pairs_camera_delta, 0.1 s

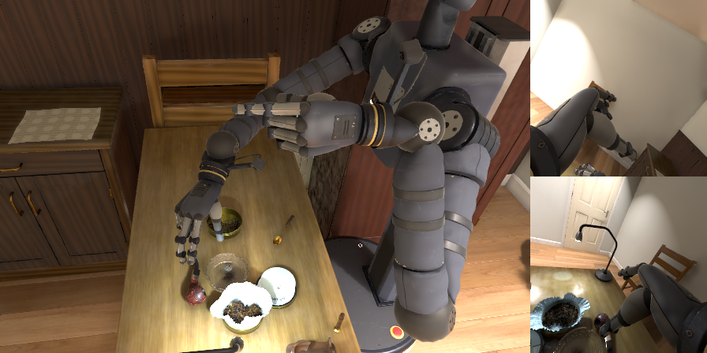R -127 147 804, 1 97 25, -45 23 -86, 96, tips 15 -12 123, 24 105 124, 6 106 125, -10 40 66, -21 39 60. L -2 -104 546, -85 -26 46, 52 -29 80, 72, tips 15 12 123, 15 -105 124, 6 -44 75, -10 -40 66, -21 -39 60. Camera 822, 5 -74 -67

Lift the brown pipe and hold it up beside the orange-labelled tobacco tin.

R: position x=-5 y=+33 z=+12 rotation rx=+8.0 ry=-11.8 rz=+4.2 thumb thumb_x=+0 thumb_y=+0 thumb_z=+0 index index_x=+0 index_y=+0 index_z=+0 middle middle_x=+0 middle_y=+0 middle_z=+0 ring ring_x=+0 ring_y=+0 ring_z=+0 little little_x=+1 little_y=+0 little_z=+0 | L: position x=+0 y=+0 z=+0 grip=-1 thumb thumb_x=+0 thumb_y=+0 thumb_z=+0 index index_x=+0 index_y=+0 index_z=+0 middle middle_x=+0 middle_y=+0 middle_z=+1 ring ring_x=+1 ring_y=+0 ring_z=+1 little little_x=+0 little_y=+0 little_z=+0
